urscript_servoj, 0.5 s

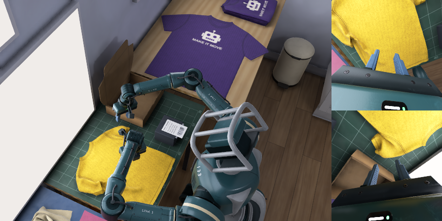R joints 105 25 -114 69 -75 70 -110, 604 -164 124, 15 5 -99, 49 87 12, 47. L joints 95 23 -90 102 87 -87 43, 445 29 139, 13 -4 -99, -60 -80 -4, 41. Torso joints 266. Base. Camera 12 729 1579, 23 -56 -79, -89 -45 6
servoj([1.8274, 0.4435, -1.9883, 1.2062, -1.3034, 1.2290, -1.9260]) # right
rq_move(146) # right
servoj([1.6503, 0.3941, -1.5700, 1.7830, 1.5244, -1.5179, 0.7496]) # left
rq_move(160) # left
set_torso([0.266])
set_base([0.000, 0.000, 0.0000])

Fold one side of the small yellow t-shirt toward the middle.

servoj([1.8043, 0.4612, -1.9901, 1.2228, -1.3467, 1.2211, -2.1514]) # right
servoj([1.6333, 0.1750, -1.5844, 1.7844, 1.5432, -1.5394, 1.2437]) # left
set_torso([0.268])
